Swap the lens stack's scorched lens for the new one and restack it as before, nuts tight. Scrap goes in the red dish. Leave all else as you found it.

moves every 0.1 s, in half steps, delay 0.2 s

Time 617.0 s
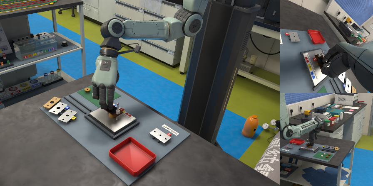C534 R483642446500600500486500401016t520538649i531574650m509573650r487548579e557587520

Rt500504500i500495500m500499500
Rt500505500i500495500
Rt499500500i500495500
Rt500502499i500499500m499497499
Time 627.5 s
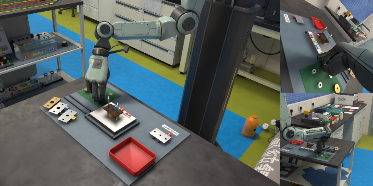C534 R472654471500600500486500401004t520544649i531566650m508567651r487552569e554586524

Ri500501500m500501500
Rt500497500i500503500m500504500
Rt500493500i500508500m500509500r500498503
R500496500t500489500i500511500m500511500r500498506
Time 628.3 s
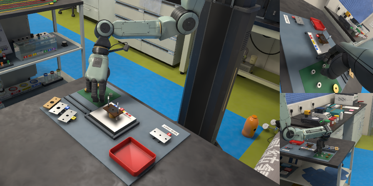C534 R472651471500600500486500401031t520531649i531580650m508581650r487550575e554586524

R516422462500466500500t500489500i500511500m500510500
R525428447500452500500t500489500i500511500m500511500r500500501
R530440436499440498500t500489500i500511500m500511500
R534452430501434498500i500508500m500508500
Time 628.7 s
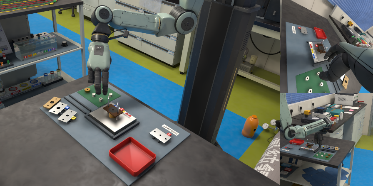C534 R476636465499600500505500400057t520518649i531594650m508594650r487549579e552586523

R536464428501432498500
R534476428499434498500t500499500
R530492438499442498500
R524508452499456498500
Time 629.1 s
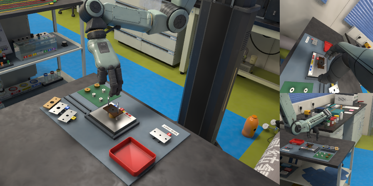C534 R482627452499600501546501411075t519509649i531603650m508603650r487548580e540581513

R513526473498476499500
R504538493
R500544500
R499546502
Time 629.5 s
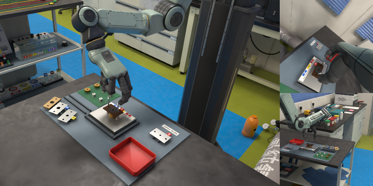C534 R487629441500600500573500432076t519509649i531604650m508604650r487548580e534576504

R500546500
R500542500
R500534500
R500526500
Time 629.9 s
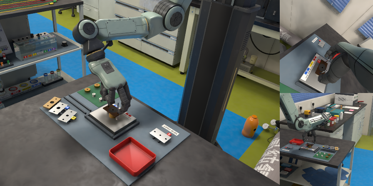C534 R488640441501600500573500432076t519509649i531604650m508604650r487548580e534576504

R500514500
hold
hold
R500502500t500502500i500498500m500498500
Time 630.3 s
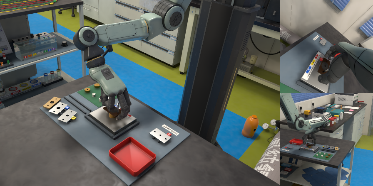C534 R487645441500600500573500432076t519509649i531604650m508604650r487548580e533576504

R500504500t500505500i500494500m500495500
R498504501
Rt500504500i500495500m500495500
Rt500504500i500495500m500495500
Rt500499500i499500500m500499500
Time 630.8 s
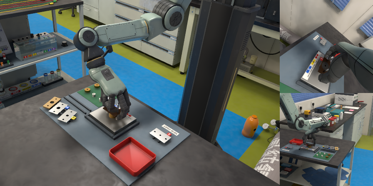C534 R487645441500600500573500432068t519512649i531599650m508600650r487548580e533576504

Rt500504500i499498500m500499500
Rt500509499i499496500m500497499r500500497
Rt501513499i500494500m500494499r500500496
Ri500494500
Rt501513499i500492499m500493499r500500497
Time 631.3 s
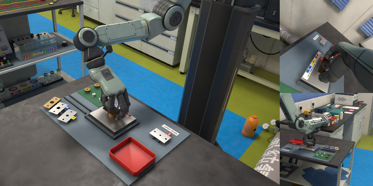C534 R487645441500600500573500432065t519513649i531598650m508598650r487548579e533576504

R500498500r500500497
R500488500r500500497
R500476500r500501497
R500464500r500501497
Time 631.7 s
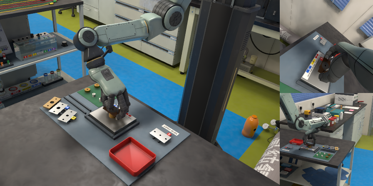C534 R487645441500600500573500432063t520514649i531597650m508597650r487549574e533576504

R500454500
R500448500r500501497
R500450500
R500452500
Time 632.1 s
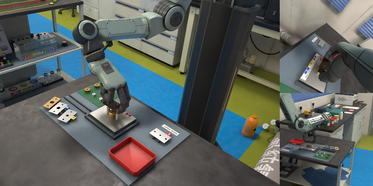C534 R487638441500600499573500432063t520514649i531596650m508597650r487549570e534577505

R503452495502502499500r500502499
R514460467502510499500
R526472437500520500500
R538490413500530500500
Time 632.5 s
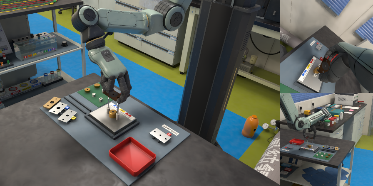C534 R487627441500600500572500431063t520514649i531596650m508597650r487551568e534576504

R544508398499534498500
R546522396498536499500
R542534399498536501500
R540548406498534501500
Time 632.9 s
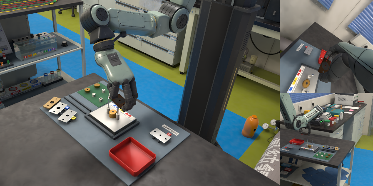C534 R495624423500600501557500418063t520514649i531596650m508597650r487552568e538577500

R538560413498530501500
R529568434499522502500
R517566458497514503500
R507552481496508501500
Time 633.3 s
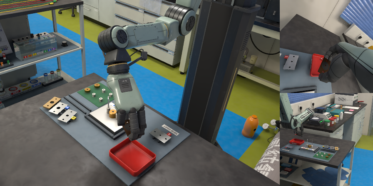C534 R504634402501600501534501406063t520514649i531596650m508597650r487552568e544577494

R503534495
R501516502
hold
hold
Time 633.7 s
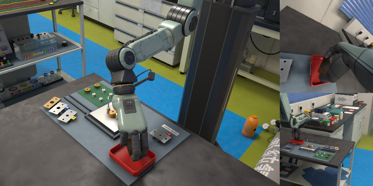C534 R507646396501600501528500404063t520514649i531596650m508597650r487552568e545576491

hold
R500508500500498500500
R499516498500496500500
R499524498
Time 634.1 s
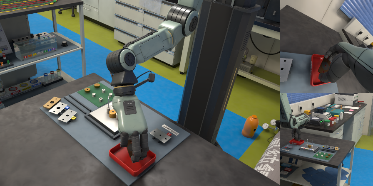C534 R507646397500600500528500404063t520514649i531596650m508597650r487552568e545576492

R500528500
R500524500
R500516500
R500508500
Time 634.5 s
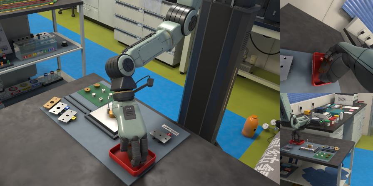C534 R507651396501600500530500404063t520514649i531596650m508597650r487552568e544575490

hold
R500500500
hold
Rt500510499i500495500m500495499
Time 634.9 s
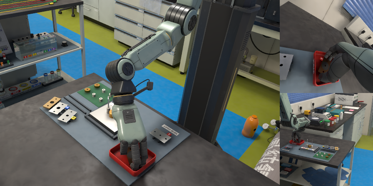C534 R507654396500600500530500404063t520514649i531596650m508597650r487552568e543575490

Rt500503500i500498500m500498500
R500502500t500499500i500501500m500501500
hold
R500500500i500501500m500501500
Rt500499500i500501500m500501500
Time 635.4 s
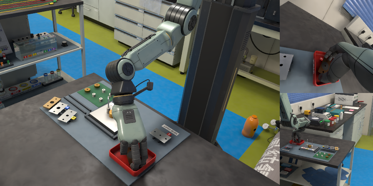C534 R507654396500600500530500404066t519512649i531597650m508597650r487552568e543575490

R500498500i500503500m500502500r500499501
R501486502r500499502
R501476502r500499502
R500472500m500501500r500498506
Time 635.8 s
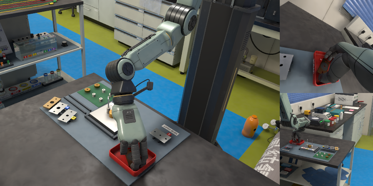C534 R507653396500600500530500404068t519512649i531599650m508599650r487552568e543575490

R500476500r500498507
R500486500r500498507
Rr500499505
hold
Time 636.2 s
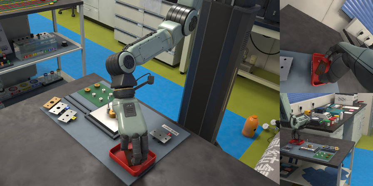C534 R507648396500600500529500404070t519512649i531600650m508600650r487549575e544576491

Rr500500502
R500498500t500499500i499502500m500502500
R503492503500498500500t500495500i499505500m500505500
R509486510500494500500m500505500
R524484527500486500500i500503500
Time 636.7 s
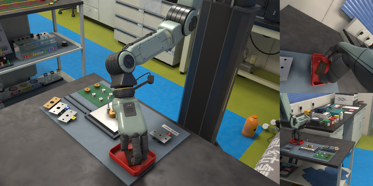C534 R507648396500600500530500404070t519511649i531601650m508601650r487548579e544576491

R541484543500476500500
R553490556500468500500
R560496564500464500500
R562504566502462499500
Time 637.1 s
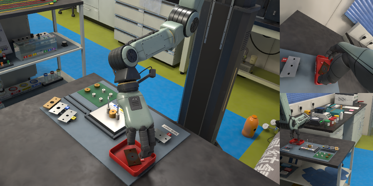C534 R511645400500600500537500407079t519507649i530605650m508605650r487548580e548579495

R558510560502464499500
R549516549501472498500
R537520537501478498500
R521520523502486499500
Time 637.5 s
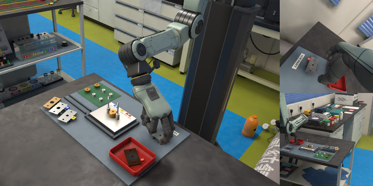C534 R525645416499600499563500422079t519507649i530605650m508605650r487548580e555583504

R509516510
R503510503
hold
hold
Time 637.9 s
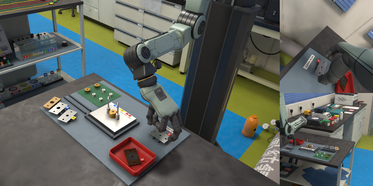C534 R530648421499600500571500430079t519507649i530605650m508605650r487548580e557585507

hold
R500516500500498500500t500504500i500496500m500497500
R500532500500496500500t500505500i500495500m500495500
R499528498t500505500i500495500m500495500
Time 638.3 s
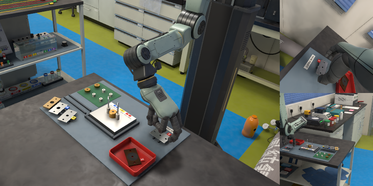C534 R530649422500600500571500430079t519507649i530605650m508605650r487548580e557585507

R499516498t500504500i500495500m500495500
R500508500t500504500i500495500m500495500
Rt500504500i500495500m500495500
Rt500499500i501500500m500499500
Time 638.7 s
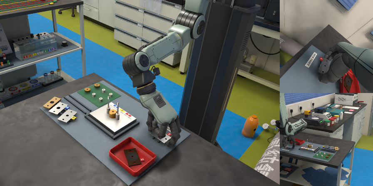C534 R530655421500600500572500431067t520512649i530598650m508599650r487548580e556584506

Rt500504500i500498500m500499500r500500499
Rt500510500i500496500m500497500r500500497
Rt501514499i499494500m500495499r500500496
Rr500500496
Rt501513499i499492500m500493499r500500497
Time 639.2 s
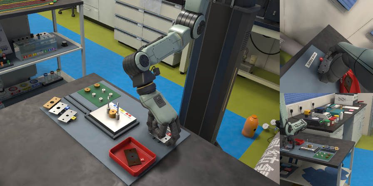C534 R530655422500600500572500431065t519513649i531597650m508598650r487548578e556584506

Rr500500497
R500498500i500492499r500500497
R498492501r500501497
R498480501r500501497
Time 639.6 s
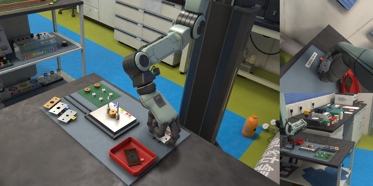C534 R530655422500600500572500431063t520515649i531597650m509597650r487548574e556584506

R494456502
R485436506r500501497
R465424516
R447424525
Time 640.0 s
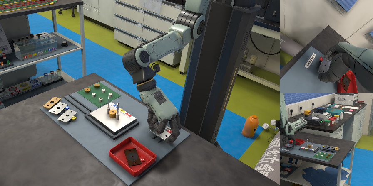C534 R530650422500600500572500431063t520514649i531596650m509597650r487549570e557584507

R432432531r499502499
R421442537
R414454541
R410464542502498499500
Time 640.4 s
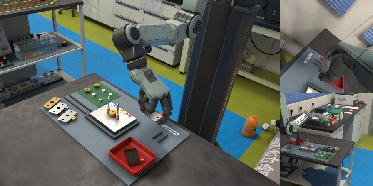C534 R519634427499600499572500431063t520514649i531596650m509597650r486551568e552583507

R408476542
R410488542
R427504535
R447518525
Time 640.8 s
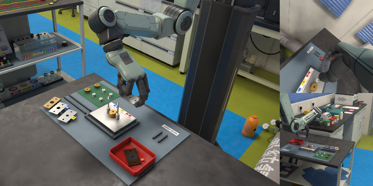C534 R502626435500600500573500431063t520514649i531596650m509597650r486552567e541580505

R472528512
R491530505
R500520500
hold
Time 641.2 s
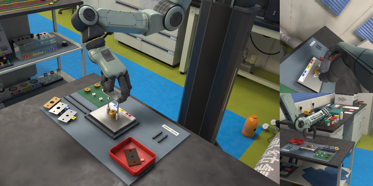C534 R487629441501600500573500432063t520514649i531596650m509597650r486552567e534576504

hold
hold
R500502500
R499506496
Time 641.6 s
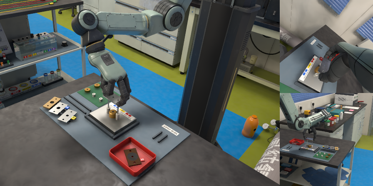C534 R487631441500600500573500432063t520514649i531596650m509597650r486552567e534576504

R499510496
R500510500
R500506500
hold
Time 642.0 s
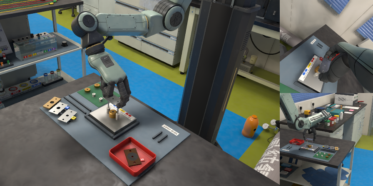C534 R487633441500600500573500432063t520514649i531596650m509597650r486552567e533576504

R500500500
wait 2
R500504500
R500510500
R500512500
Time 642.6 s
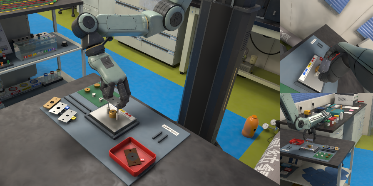C534 R487634441500600500573500432063t520514649i531596650m509597650r486552567e534576504

R500508500
R500504500
hold
hold
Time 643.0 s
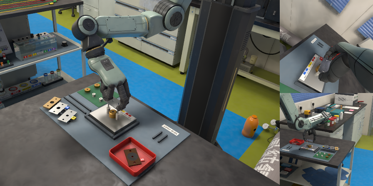C534 R487636441500600500573500432063t520514649i531596650m509597650r486552567e534576504

R498502499
R498500499
R500500500
R503500503
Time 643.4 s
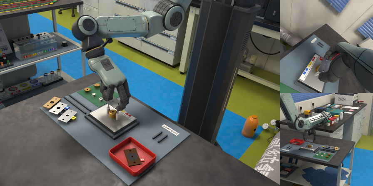C534 R487636441500600501573501432063t520514649i531596650m509597650r486552567e533576504

R501500504
R496500501
R499500498
R503500495
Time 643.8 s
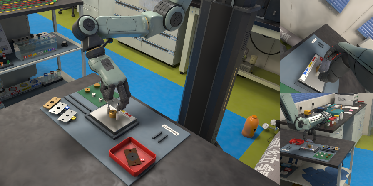C534 R487636441500600500573500432063t520514649i531597650m509597650r486552567e534576504

R501500498
R498500501
hold
R500500500
